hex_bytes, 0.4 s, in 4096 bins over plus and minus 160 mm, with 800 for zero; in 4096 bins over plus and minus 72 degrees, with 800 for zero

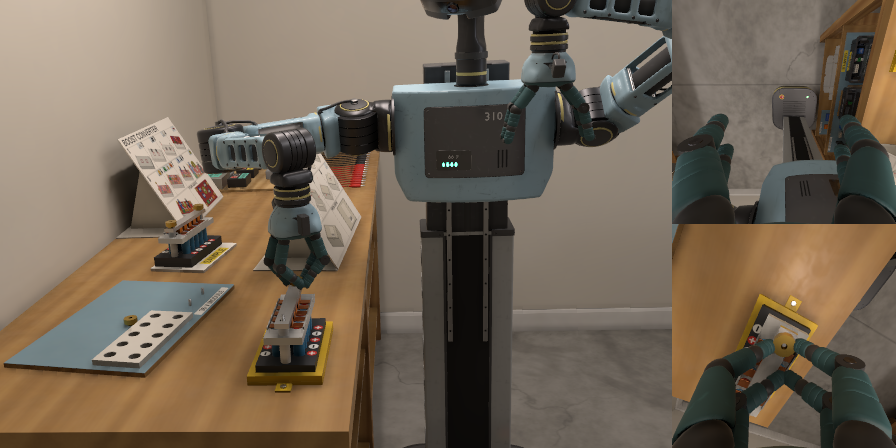R -85 418 1127, 1 100 0, 91 -1 41, 16, tips 18 -16 130, 19 16 131, -19 5 126, -19 -5 126. L 345 203 1198, 0 100 0, -100 0 9, 112, tips 19 66 131, 19 -66 131, -19 -66 131, -19 66 131. Base. Camera 1390, -1 28 96, 100 5 0

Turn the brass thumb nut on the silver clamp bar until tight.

8077D180080880492EFDA800800800800800800800800800800800800800800800800800800000800800800800800800800800800800800800800800800
